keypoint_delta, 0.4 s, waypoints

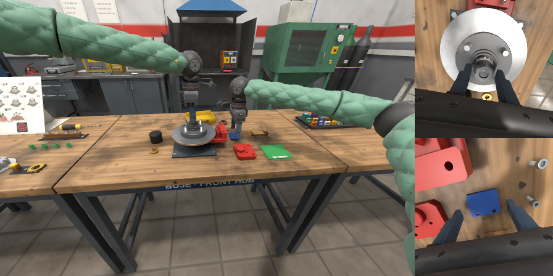R 140 366 663, 0 100 0, -10 0 100, 78. L -62 269 598, 0 100 0, 0 0 -100, 42. Base. Head -6 31. Camera 409, 0 53 85, 100 0 0

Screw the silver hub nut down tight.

R500500500500501500500501500 L499501500501499540501499460 B500500500
